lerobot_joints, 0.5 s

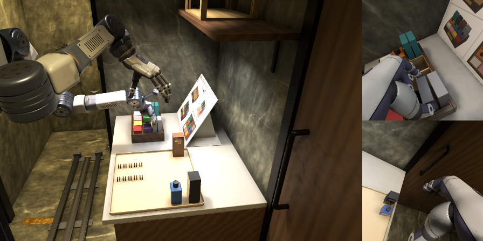R joints 92 4 -79 84 -126 93 -104, 587 90 447, 0 0 -100, 100 0 0, 96, tips 15 -12 123, 21 106 124, 4 106 125, -13 107 122, -28 104 102. L joints 8 26 9 86 -14 -79 98, 514 553 118, 37 6 -93, 16 -99 0, 31, tips 15 -16 125, 14 -78 125, 7 -45 63, -10 -43 56, -22 -42 51. Torso joints 906. Base. Camera 743 -685 772, -6 88 -47, 100 8 1
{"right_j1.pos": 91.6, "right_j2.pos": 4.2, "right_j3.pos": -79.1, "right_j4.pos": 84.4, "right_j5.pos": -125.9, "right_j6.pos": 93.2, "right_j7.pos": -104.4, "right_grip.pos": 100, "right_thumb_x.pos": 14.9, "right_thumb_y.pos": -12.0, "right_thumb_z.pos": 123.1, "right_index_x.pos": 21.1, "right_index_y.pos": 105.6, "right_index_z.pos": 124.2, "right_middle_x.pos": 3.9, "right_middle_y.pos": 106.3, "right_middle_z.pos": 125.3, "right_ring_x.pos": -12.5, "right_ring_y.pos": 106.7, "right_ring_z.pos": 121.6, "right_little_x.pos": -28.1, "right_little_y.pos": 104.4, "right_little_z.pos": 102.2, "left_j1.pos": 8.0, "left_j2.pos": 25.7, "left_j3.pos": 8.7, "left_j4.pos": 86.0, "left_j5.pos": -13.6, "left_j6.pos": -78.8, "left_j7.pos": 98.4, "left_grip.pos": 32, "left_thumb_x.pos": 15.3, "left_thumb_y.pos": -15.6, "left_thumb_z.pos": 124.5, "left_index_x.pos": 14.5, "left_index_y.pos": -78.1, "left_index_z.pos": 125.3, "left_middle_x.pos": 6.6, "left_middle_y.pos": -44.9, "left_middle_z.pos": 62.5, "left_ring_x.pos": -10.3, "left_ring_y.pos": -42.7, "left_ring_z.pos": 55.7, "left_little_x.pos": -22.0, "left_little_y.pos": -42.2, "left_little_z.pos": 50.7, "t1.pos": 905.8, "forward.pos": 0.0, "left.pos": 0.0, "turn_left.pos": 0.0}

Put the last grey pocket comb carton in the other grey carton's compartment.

{"right_j1.pos": 91.6, "right_j2.pos": 4.2, "right_j3.pos": -79.1, "right_j4.pos": 84.3, "right_j5.pos": -125.9, "right_j6.pos": 93.2, "right_j7.pos": -104.4, "right_grip.pos": 100, "right_thumb_x.pos": 14.9, "right_thumb_y.pos": -12.0, "right_thumb_z.pos": 123.1, "right_index_x.pos": 21.1, "right_index_y.pos": 105.6, "right_index_z.pos": 124.2, "right_middle_x.pos": 3.9, "right_middle_y.pos": 106.3, "right_middle_z.pos": 125.3, "right_ring_x.pos": -12.6, "right_ring_y.pos": 106.7, "right_ring_z.pos": 121.6, "right_little_x.pos": -28.2, "right_little_y.pos": 104.3, "right_little_z.pos": 102.2, "left_j1.pos": 8.0, "left_j2.pos": 25.6, "left_j3.pos": 8.7, "left_j4.pos": 85.8, "left_j5.pos": -13.6, "left_j6.pos": -78.7, "left_j7.pos": 98.5, "left_grip.pos": 38, "left_thumb_x.pos": 15.4, "left_thumb_y.pos": -10.9, "left_thumb_z.pos": 124.4, "left_index_x.pos": 14.3, "left_index_y.pos": -82.8, "left_index_z.pos": 125.3, "left_middle_x.pos": 6.6, "left_middle_y.pos": -44.9, "left_middle_z.pos": 62.5, "left_ring_x.pos": -10.4, "left_ring_y.pos": -43.0, "left_ring_z.pos": 55.3, "left_little_x.pos": -21.7, "left_little_y.pos": -42.2, "left_little_z.pos": 50.7, "t1.pos": 905.8, "forward.pos": 0.0, "left.pos": 0.0, "turn_left.pos": 0.0}
